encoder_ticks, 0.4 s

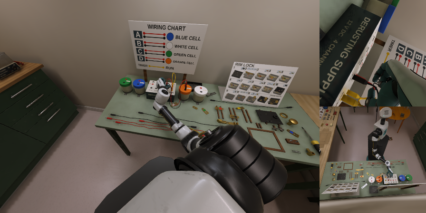R joints 12 20 84 -44 -42 -14, 540 -500 138, 20 -94 -28, 98 21 0, 7, tips 18 31 107, 18 63 108, 6 43 74, -10 40 66, -22 39 59. Torso joints 409. Base. Head -38 50. Camera 56 -52 657, 50 -39 -77, -61 -79 0
2179,2271,3007,1542,1571,1886,7,18,31,107,18,63,108,6,43,74,-10,40,66,-22,39,59,409,0,0,2048,1616,2616

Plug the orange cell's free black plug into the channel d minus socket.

2178,2262,3023,1544,1559,1871,26,17,18,106,16,75,108,6,43,74,-10,40,66,-22,39,59,409,0,0,2048,1616,2616
